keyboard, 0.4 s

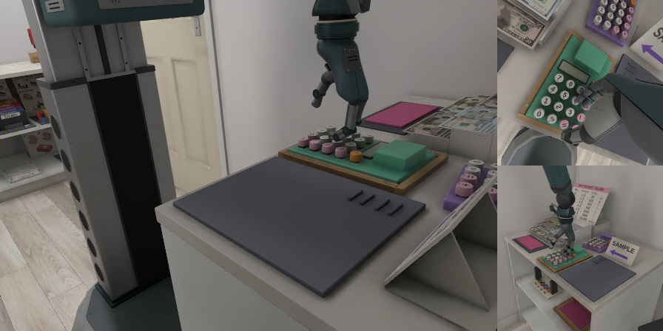R 126 189 622, -29 80 52, 39 60 -70, 56, tips 15 12 125, 21 83 126, 4 82 125. Camera 1041, -3 40 92, 100 7 0

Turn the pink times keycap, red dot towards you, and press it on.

> d10 s6 e44 x1
